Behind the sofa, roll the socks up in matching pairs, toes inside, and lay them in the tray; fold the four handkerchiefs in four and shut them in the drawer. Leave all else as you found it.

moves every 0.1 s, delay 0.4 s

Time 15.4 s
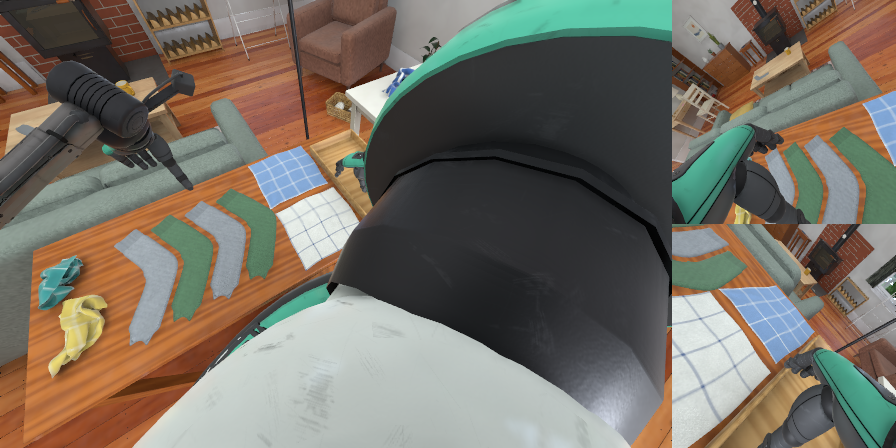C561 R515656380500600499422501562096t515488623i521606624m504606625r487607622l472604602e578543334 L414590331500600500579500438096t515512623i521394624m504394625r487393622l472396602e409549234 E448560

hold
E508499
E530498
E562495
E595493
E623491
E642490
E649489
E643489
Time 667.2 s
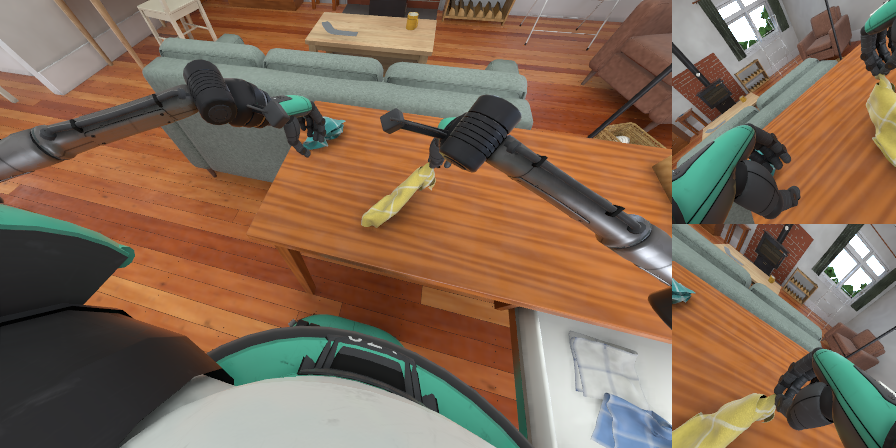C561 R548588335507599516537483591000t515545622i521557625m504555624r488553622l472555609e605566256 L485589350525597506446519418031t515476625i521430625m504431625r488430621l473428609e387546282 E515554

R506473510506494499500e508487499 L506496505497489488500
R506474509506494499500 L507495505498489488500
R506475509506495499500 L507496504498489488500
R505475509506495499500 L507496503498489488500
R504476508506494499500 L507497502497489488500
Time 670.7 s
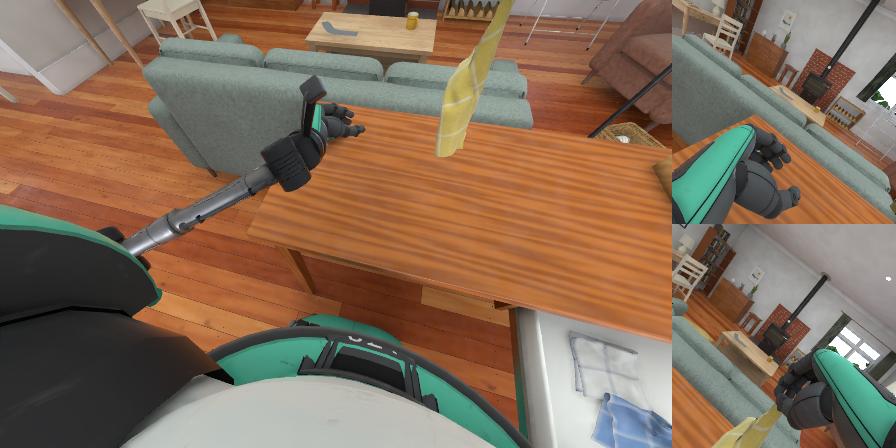C561 R557531355499585553500447585000t515546621i521555624m504555624r488553622l472555609e612547258 L507581355578542546550500414031t515476625i521430625m504431625r488430621l473428609e407582277 E515554

hold
hold
Rt500493504i500502502m500501502r500497500l500498500
Rt500495504i500499502m500498502r500498500l500497500
Rt501497503i500498501l500499500
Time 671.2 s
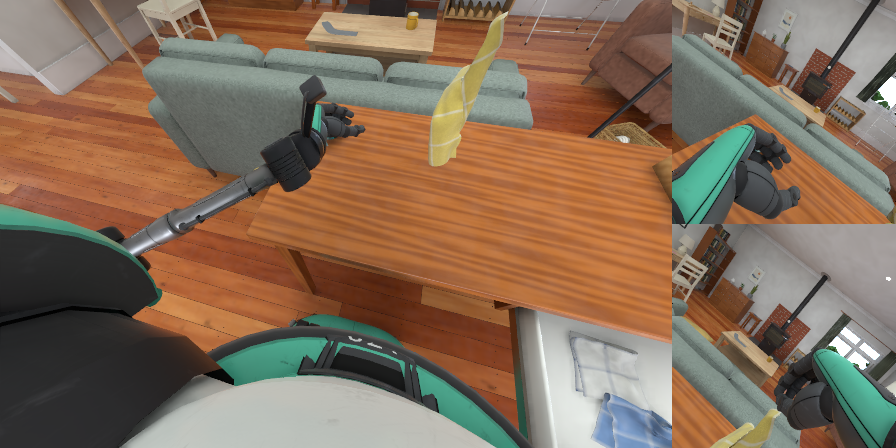C561 R557531355499585553500447585000t515546621i521555624m504554623r488553622l472555609e612547258 L507581355578542546550500414031t515476625i521430625m504431625r488430621l473428609e407582277 E515554

Rt501501501i500494500m500496500
Rt501507498i500495498m500498499
Rt501513495i499492497m500497498
Rt502516494i499492496m501496498
Rt501507498i499495499m500498500
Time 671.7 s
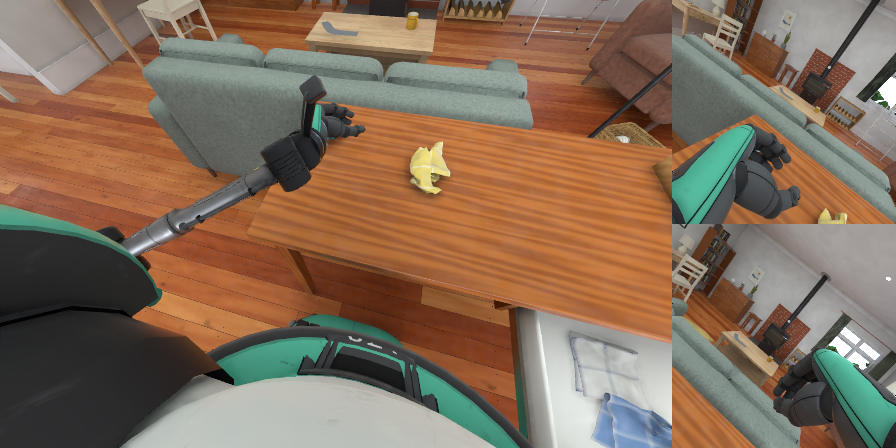C561 R557531355499585553500447585000t514541625i521555626m504553626r488551622l472552609e612547258 L507581355578542546550500414031t515476625i521430625m504431625r488430621l473428609e407582277 E515554

R505503497499499500500t501504499i500497499m500501500r500502500l500501500 L502500499501503503500
R513510492497497500500t501494500i500505500m500508500r499508500l499508501 L504501498502507508500
R520515488496496499500t500484501i500513500m500512501r500515500l500515501 L506502498502510511500
R522516487496495499500t501484500i500513500m500515501l500513500 L508503497502511512500
R521516488496495500500t500485500i500512499m500512500l501507499 L508502497503511512500e495486513
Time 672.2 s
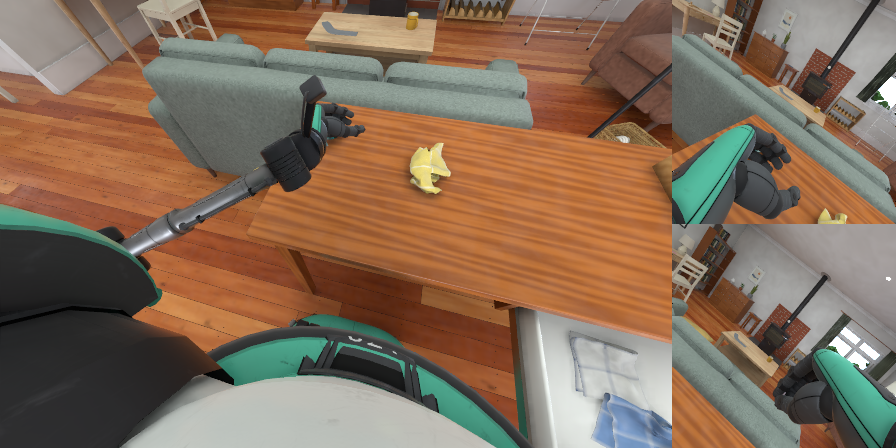C561 R557531355499585553500447585000t514545624i521553626m504551625r488551622l472553609e612547258 L507581355578542546550500414031t515476625i521430625m504431625r488430621l473428609e407582277 E515554

R520516488495496500500r500507500l500506499 L508502496503511513500
R519517489495496500500t500495500i500503500 L508502497503511513500
R519517489495496500500 L509503496503511512500
R520518488495495500500r500501500e510495475 L509503496502511512500
R519517488496495500500e509493475 L509504495502511512500
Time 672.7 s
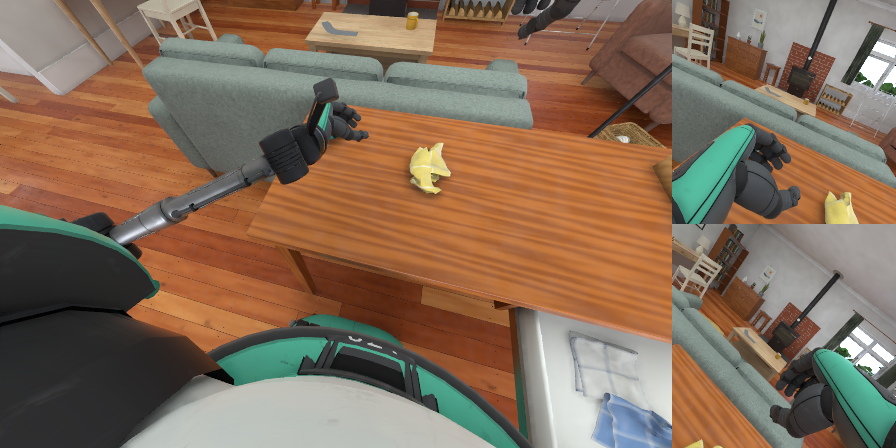C561 R566538349497588548493452588022t515529624i521566626m504566626r488565622l472567609e618548247 L510583353576555535534511407031t515476625i521430625m504431625r488430621l473428609e405577282 E515554

R519517489496496499500 L510503495503511512500
R517517489496495499500 L510503495503511512500
R517518490495495499500 L511504495502511513500
R516517490495495499500 L511504494502511513500
R515517490495494499500 L511504494503512512500
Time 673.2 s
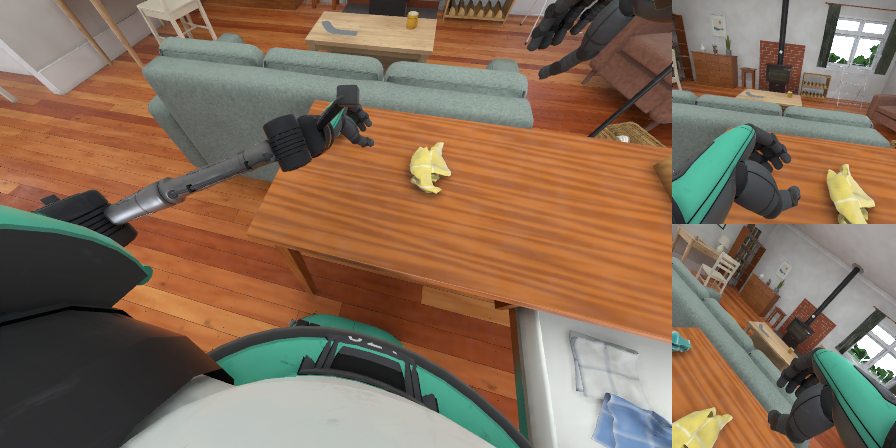C561 R576548343494592539485460591030t515524624i521569626m504570625r488570622l472572609e623547235 L515585351568570523511521403031t515476625i521430625m504431625r488430621l473428609e405572288 E515554

R515518490496494499500 L511504493503512512500
R515518491496494499500 L512505492502511512500
R514518490495494499500 L513505492502511512500
R515519490495495498500 L514506492503511512500
R515521489496495498500 L514506492503511512500
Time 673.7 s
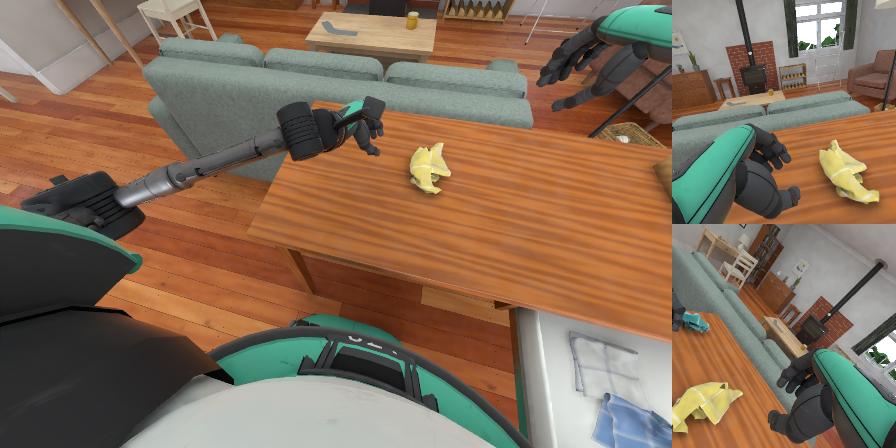C561 R584556338493594532477467592030t515524624i521569626m504570625r488570622l472572609e626545225 L519588348555582515488525404031t515476625i521430625m504431625r488430621l473428609e409569293 E515554

R517522489496494499500 L515507491502511512500e517493514
R518524488495493498500 L517508491502510513500
R519527488494491497500 L519509491501509513500
R519530487493490497500 L521511490500509514500
R520533486493489497500 L524513489499509515500
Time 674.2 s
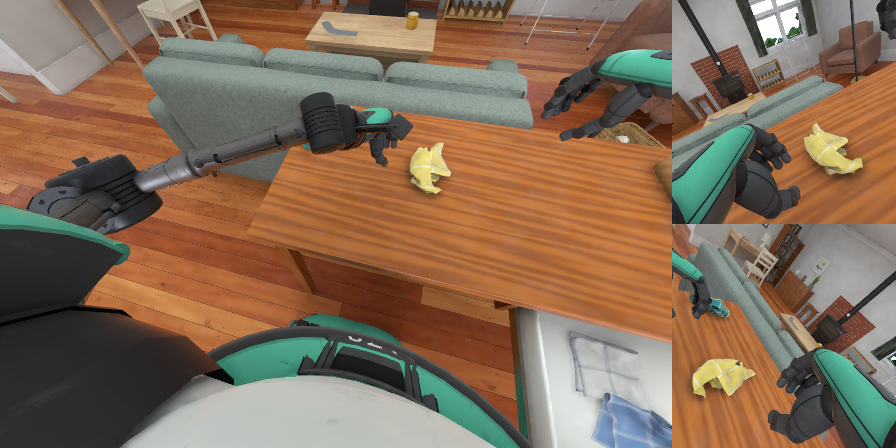C561 R593568332492597523465476591030t515524624i521569626m504570625r488570622l472572609e627543219 L526592343536593509461523411031t515476625i521430625m504431625r488430621l473428609e416567300 E515554

R521535485493488496500 L526515489500508515500
R517528488495491497500 L521512491500506511500
R509514494497496498500 L510506495500503505500
R502502498499499499500
hold
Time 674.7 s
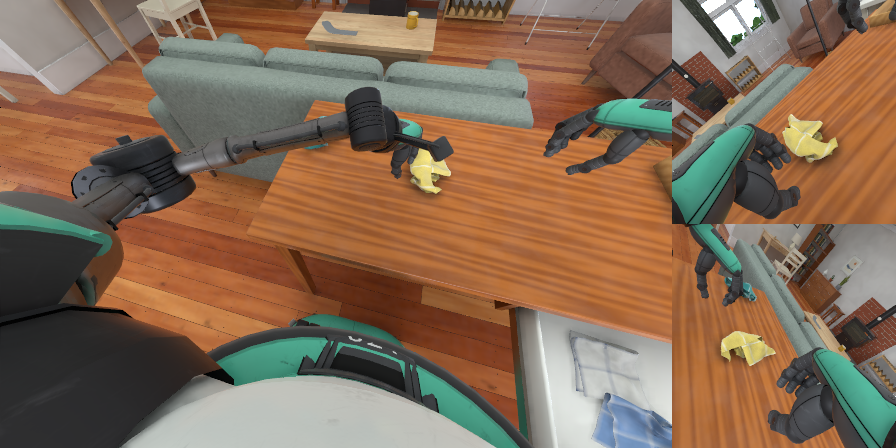C561 R603583325494599511450487585030t515524624i521569626m504570625r488570622l472572609e627544216 L536597338513599505441511420031t515476625i521430625m504431625r488430621l473428609e431564307 E515554

hold
hold
L501499500
L501499500
R499499500 L501499500
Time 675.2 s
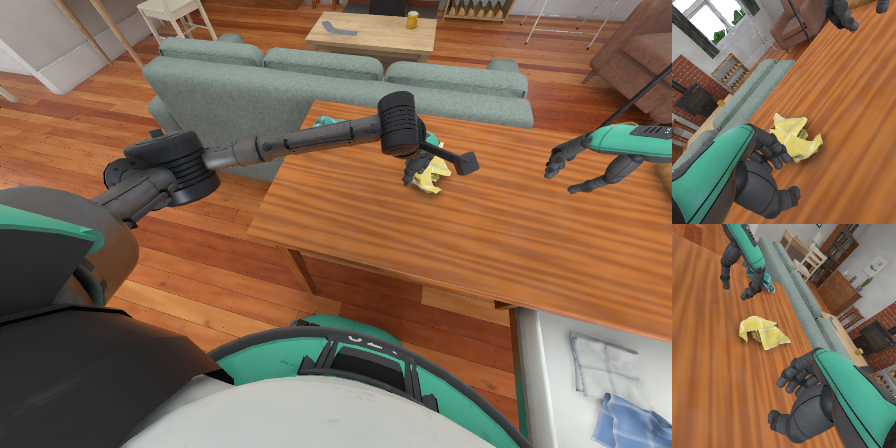C561 R608591321496600506442493581030t515524624i521569626m504570625r488570622l472572609e627545216 L541601336503600504436505423031t515476625i521430625m504431625r488430621l473428609e439564309 E515554

hold
L500500500
hold
L503502501500499500500
L516509505499496500500
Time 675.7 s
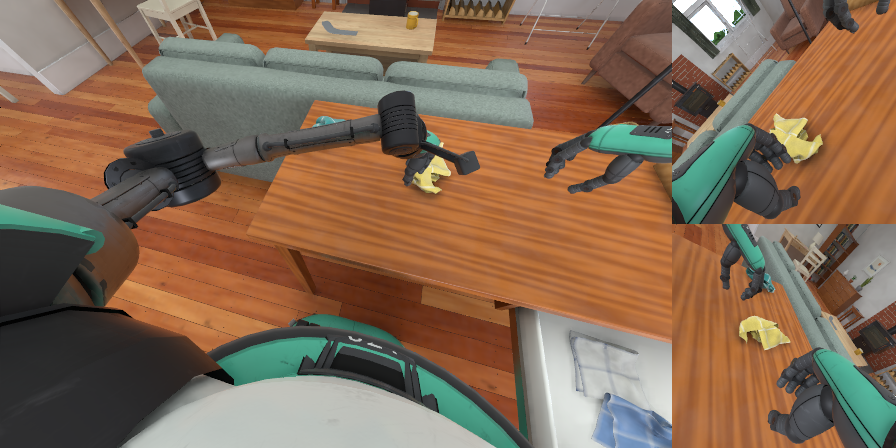C561 R607590321496600506442493581030t515524624i521569626m504570625r488570622l472572609e626545216 L541601336503600504436505423031t515476625i521430625m504431625r488430621l473428609e439564309 E515554

L530518509498492501500
L532525510498490501500e540504497
L526530508499490501500
L517535506499493500500
L510537503500495500500
L504524502
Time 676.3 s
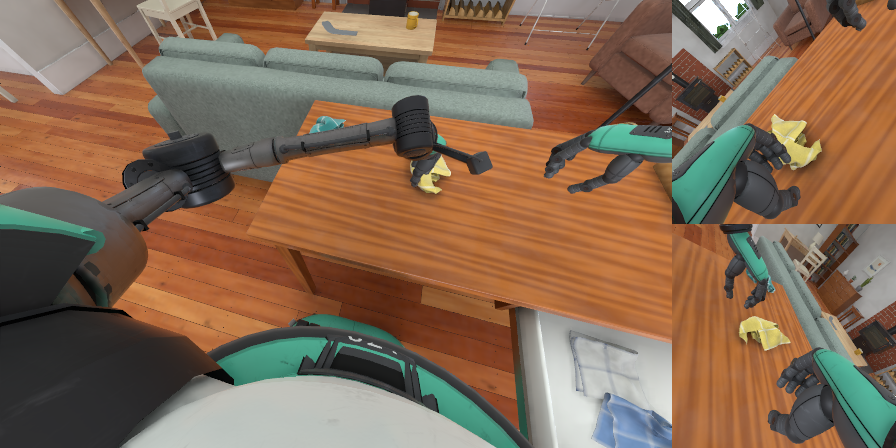C561 R607590321496600506442493581030t515524624i521569626m504570625r488570622l472572609e627545216 L548604338502600503441503420031t515476625i521430625m504431625r488430621l473428609e447565308 E515554

hold
L500501500
hold
hold
hold
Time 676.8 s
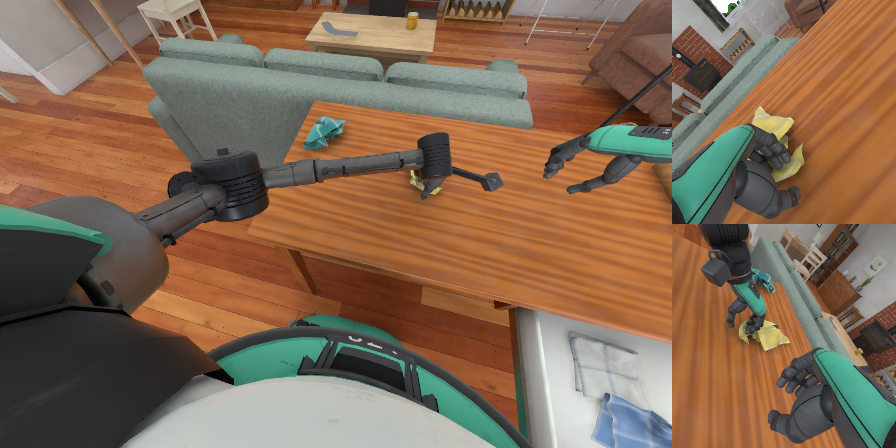C561 R607591321496600506442493581030t515524624i521569626m504570625r488570622l472572609e626545216 L556620341501600501450501413030t515476625i521430625m504431625r488430621l473428609e459570305 E515554

hold
L499500500
hold
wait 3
L500501500
L500502500
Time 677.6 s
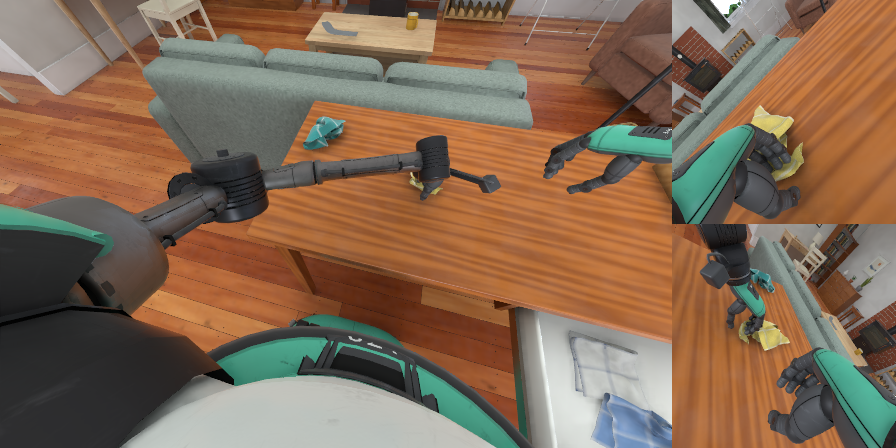C561 R607591321496600506442493581030t515524624i521569626m504570625r488570622l472572609e626545216 L556621341501600502450502413030t515476625i521430625m504431625r488430621l473428609e458570305 E515554

L500502500
L500502500
L500502500
hold
L500501500
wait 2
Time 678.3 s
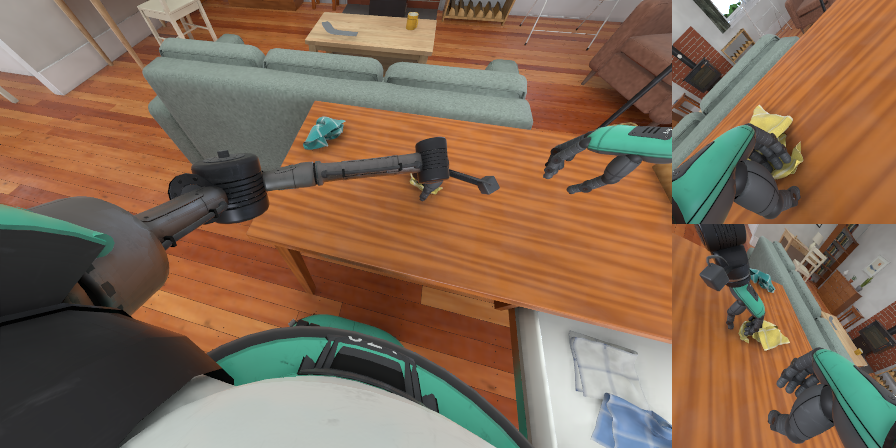C561 R607591321496600506442493581030t515524624i521569626m504570625r488570622l472572609e626545216 L556622341501600502450502413030t515476625i521430625m504431625r488430621l473428609e458571304 E515554

hold
Lt500494500i500504500m500505500r500504500l500505500
hold
Lt500494500m500505500r500504500l500505500
Lt500495500i500504500m500505500r500504500l500504500
Lt500496500i500504500m500505500r500504500l500504500
Lt500495500i500504500m500505500r500504500l500504500
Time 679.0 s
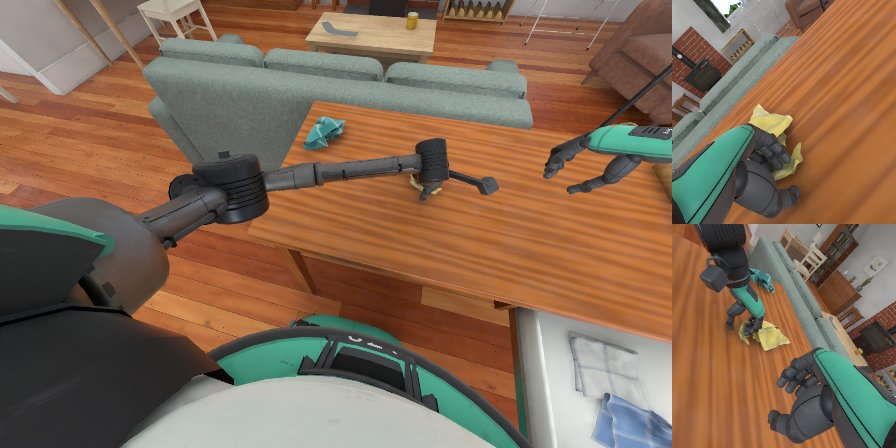C561 R607591321496600506442493581030t515524624i521569626m504570625r488570622l472572609e626545216 L556623341501600502450502413026t515474625i521432625m504433625r488432621l473430609e459571304 E515554

Lt500495500i500504500m500505500r500504500l500504500
Lt500495500i500504500m500505500r500504500l500504500
Lt500495500i500504500m500505500r500504500l500504500
L499501499t500495500i500504500m500505500r500505500l500504500
Lt500494500i500504500m500505500r500504500l500504500
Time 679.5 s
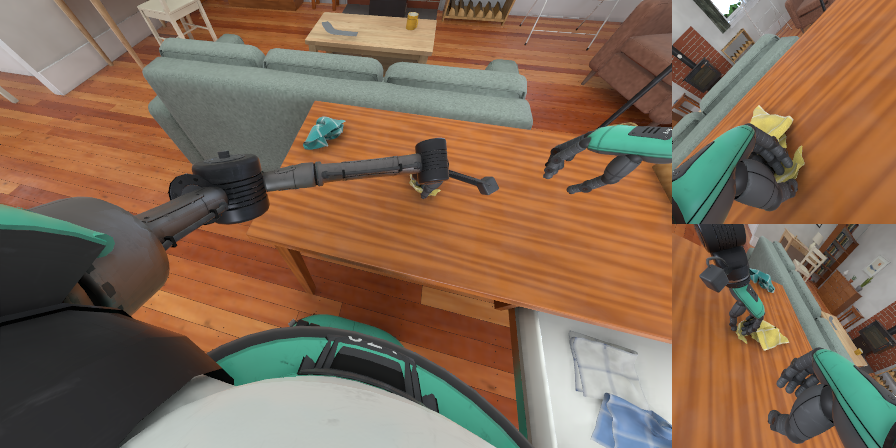C561 R607591321496600506442493581030t515524624i521569626m504570625r488570622l472572609e626545217 L556623341501600502450502413012t515466625i521438625m504440625r488438621l473437609e459571304 E515554

L500502500t500493499i500504500m500505500r500505500l500504500
Lt500492499i500505500m500506500r500505500l500504500
Li500505500m500501500r500505500l500504500
Lt500497499i500505500r500505500l500504500
Li500506499r500505500l500505500
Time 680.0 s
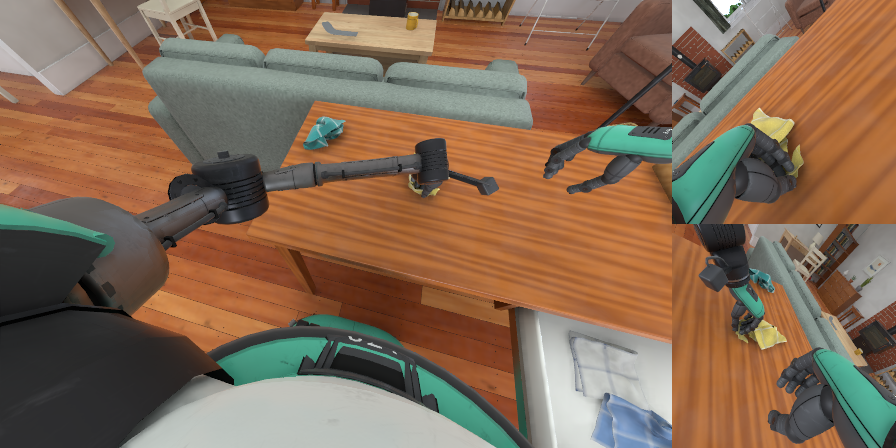C561 R607591321496600506442493581030t515524624i521569626m504570625r488570622l472572609e626545217 L556623341501600502450502413001t515461625i521444625m504446626r488445621l473443609e458571304 E515554

Lt501494498i500503499m500502499
Lt501486496i499505498m500504499
Lt502478492i499508496m500506497
Lt503473490i499510495m500506497
Lm501506497
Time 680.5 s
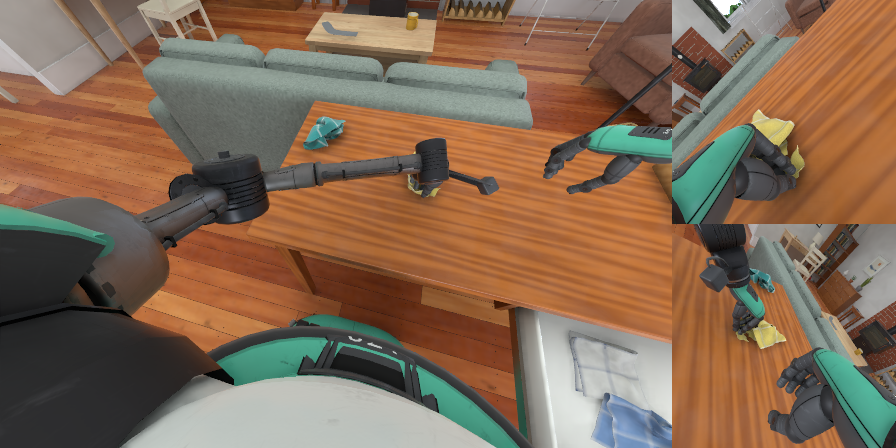C561 R607591321496600506442493581030t515524624i521569626m504570625r488570622l472572609e626545217 L556623341501600502450502413000t514462626i521449626m504448626r487452622l472450609e459571304 E515554

Lm501506498
Lt504475491
hold
L500502500t504474490
Li498508496
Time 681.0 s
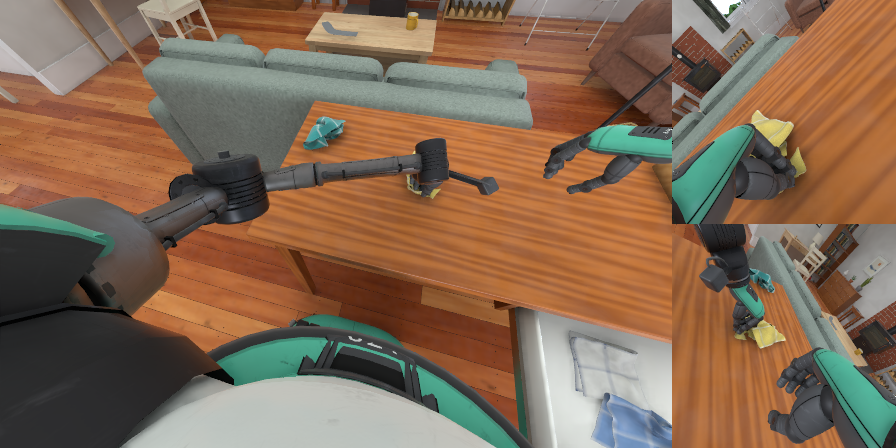C561 R607591321496600506442493581030t515524624i521569626m504570625r488570622l472572609e626545217 L556623341501600502450502413000t513460625i522451625m504449625r488453622l472451609e459571304 E515554

Lt505474490
hold
hold
hold
hold
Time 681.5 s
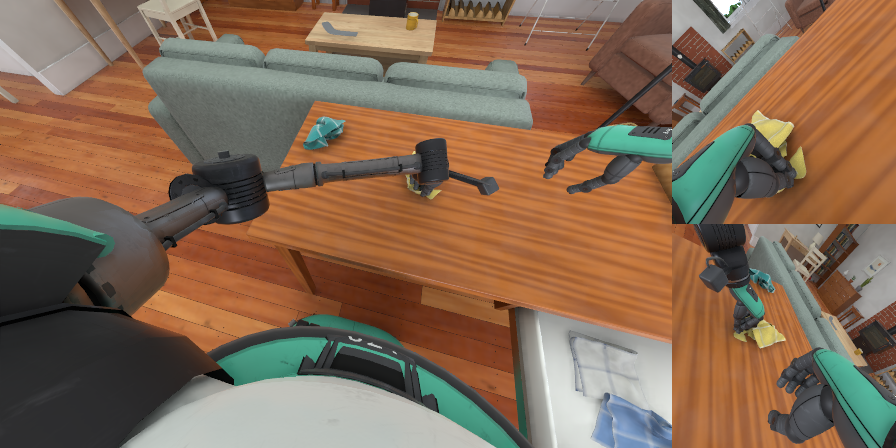C561 R607591321496600506442493581030t515524624i521569626m504570625r488570622l472572609e626545217 L556623341501600502450502413000t512459625i521454624m504449625r488453622l472451609e459571304 E515554

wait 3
L499494500t506475491
L498488501t506476491i500504498
L498484501501500499500
L498483501
L497482501501500499500t506477492
L498482501
L498483500501500500500
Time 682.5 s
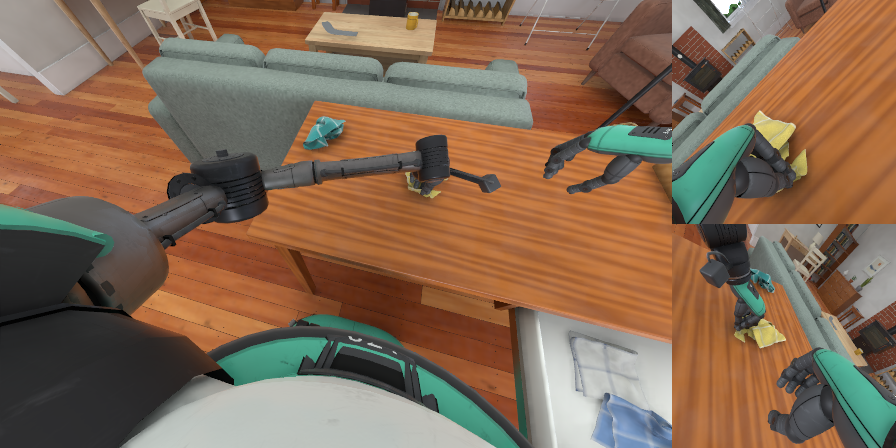C561 R607591321496600506442493581030t515524624i521569626m504570625r488570622l472572609e626545216 L556620341501600502450502413000t511459625i520456623m504448626r488453622l472451609e458570305 E515554

L498484500501500500500t506476492i499505498m501509497
L498490500
L499496500
hold
hold
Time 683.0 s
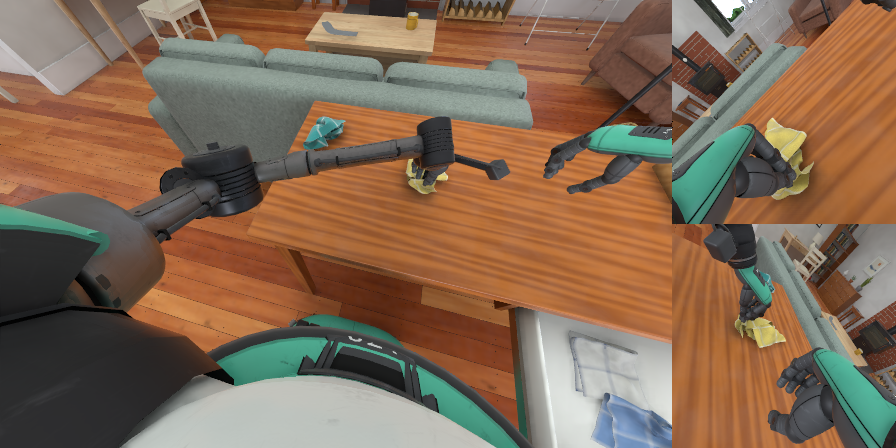C561 R607591321496600506442493581030t515524624i521569626m504570625r488570622l472572609e626545216 L555611341502600503451504413000t511459625i521456623m504448626r488453622l472451609e456568306 E515554

hold
hold
R491499505501506503500 L494487504502500499500
R482498509501513506500 L488474508504500498500e486490507
R478498511502516507500 L485468510504500498500e484488508
R478498510502516506500 L485470509504500498500e485489506
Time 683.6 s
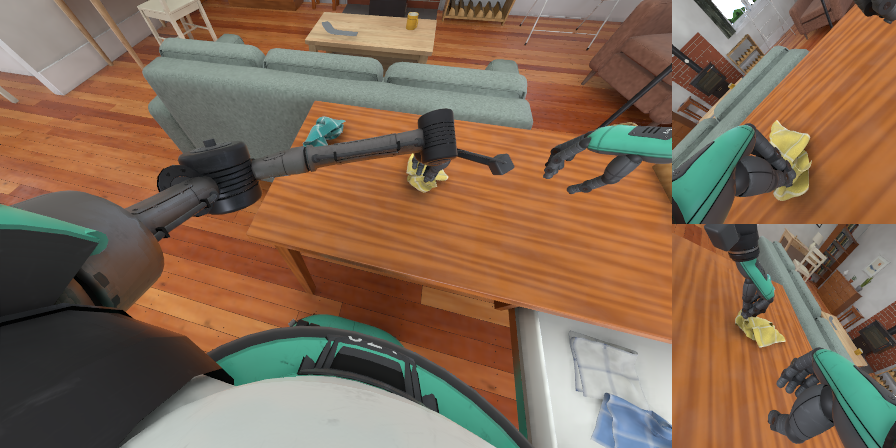C561 R607591321496600506442493581030t515524624i521569626m504570625r488570622l472572609e626545216 L554609341502600504450505413000t511458625i520455624m505447628r488453622l472451609e455567307 E515554

R479498509502516507500 L486470509504500498500e485490505
R481497510502516507500 L487470509504500498500e486490505
R481498509502516507500 L487471509503500498500e486491504
R481498509503516507500 L486471510504500498500e486490504
R482498508503516507500 L485472509504500498500
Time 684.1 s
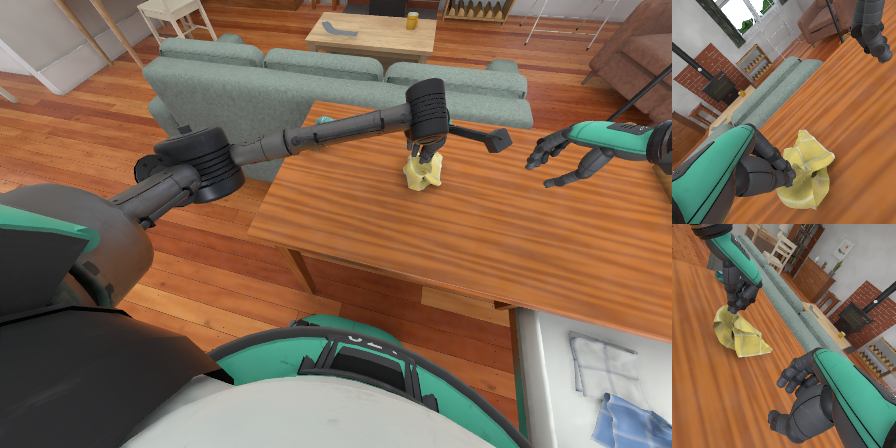C561 R598590326488599510464486592030t515524624i521569626m504570625r488570622l472572609e626545216 L548596346506599511451512414000t511458625i520455624m505447628r488453622l472451609e449563309 E515554

R483498507502516508500 L485472509504500498500
R484497507502514511500 L486472509504500497500
R485497506503511513500 L486473508504500497500
R487498505504510514500 L486474508504500498500
R487498505504510514500 L485473508504500498500
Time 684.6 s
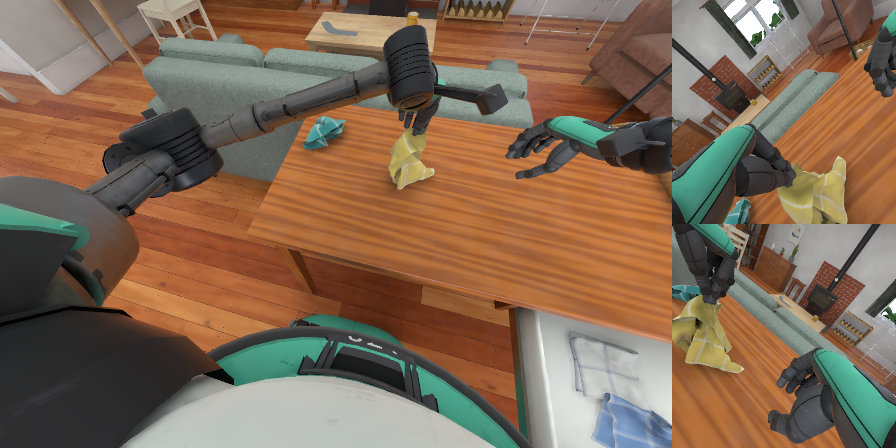C561 R588589331480596519495480598030t515524624i521569626m504570625r488570622l472572609e626547217 L541580351510598518451520415000t511458625i520455624m505447628r488453622l472451609e442558312 E515554

R487499505503511514500 L485473508505500498500
R488498505503511514500 L485474508505500497500e486490500
R487499505503510514500 L486476508504500497500e486490500
R487498505503510513500 L487476508504500497500e488491499
R487499505503510513500 L488478507504500498500
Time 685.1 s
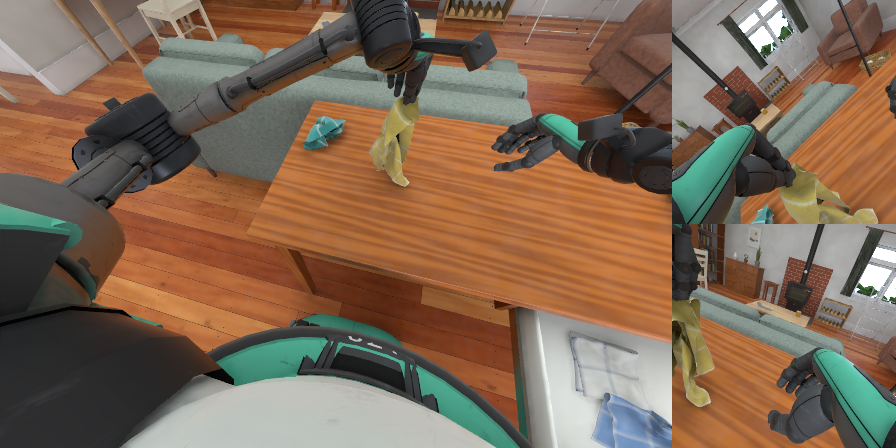C561 R580587335462588530521476595030t515524624i521569626m504570625r488570622l472572609e625550217 L533566356514596525453529417000t511458625i520455624m505447628r488453622l472451609e434554312 E515554

R487499505503510514500 L488478507504500498500
R485500505503510514500 L490480507504500498500
R485499505503511514500 L490480508504500498500
R486499505504511514500 L490481507504500498500
R486499505504510513500 L490481507504500498500
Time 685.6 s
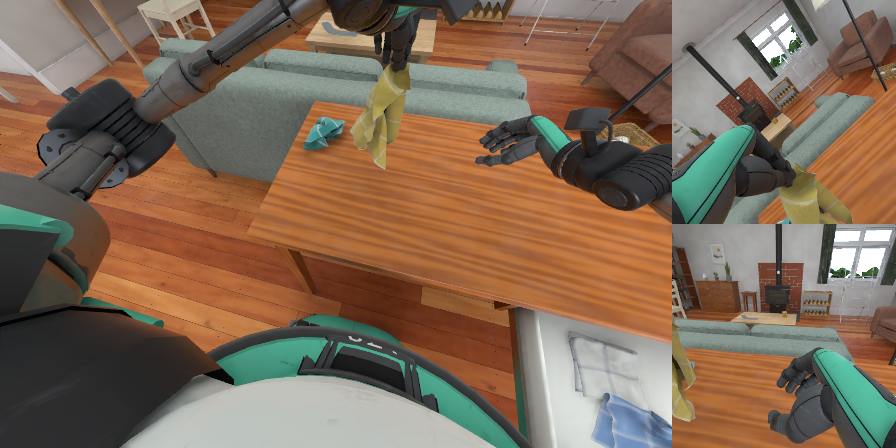C561 R573586338449575543544480588030t515524624i521569626m504570625r488570622l472572609e623558218 L526553360519593533454538420000t511458625i520455624m505447628r488453622l472451609e428550312 E515554

R485499505503510513500 L491482507504500498500
R485499505503511514500 L492483507503500498500
R485499506503511514500e475530503 L492484507503499498500
R486498505503510513500 L493486506503499498500
R491499503502506508500 L496491503503500498500
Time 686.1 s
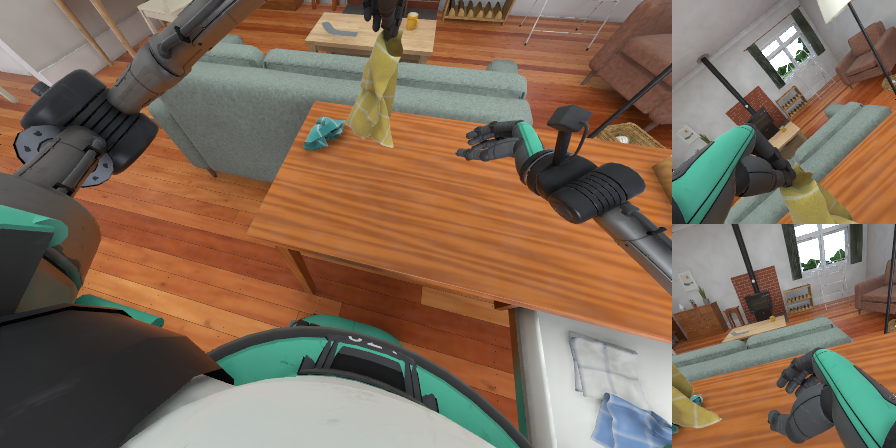C561 R565585341442557557564489576030t515524624i521569626m504570625r488570622l472572609e616571218 L521543364522589539456545423000t511458625i520455624m505447628r488453622l472451609e423547311 E515554

hold
R500500500 L500499500500500500500
hold
hold
hold
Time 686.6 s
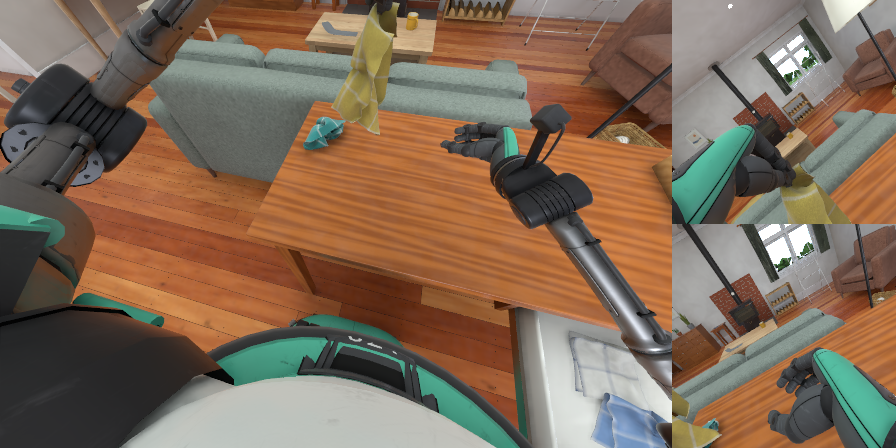C561 R559584344441543569576500565030t515524624i521569626m504570625r488570622l472572609e604585220 L518536367525586544458551425000t511458625i520455624m505446628r488453622l472451609e421545311 E515554

hold
Lm500511495
hold
hold
hold
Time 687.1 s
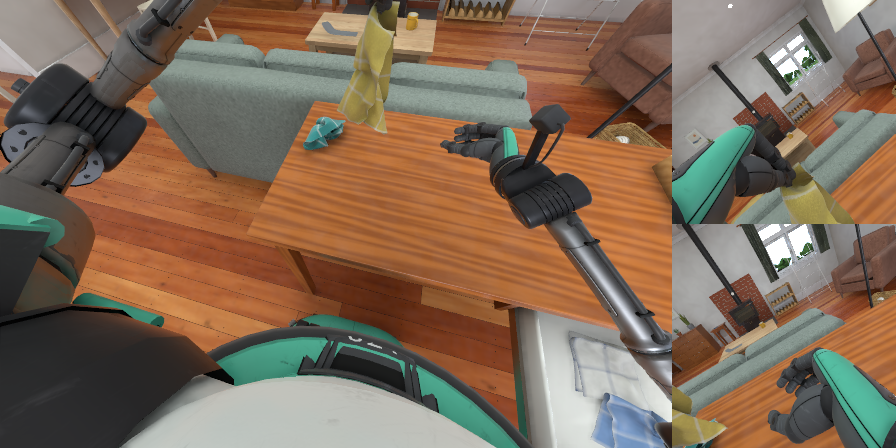C561 R559584344441543569576500565030t515524624i521569626m504570625r488570622l472572609e604585220 L518536367525586544458550425000t511457625i520455624m505446628r488453622l472451609e421545311 E515554

hold
hold
hold
hold
hold
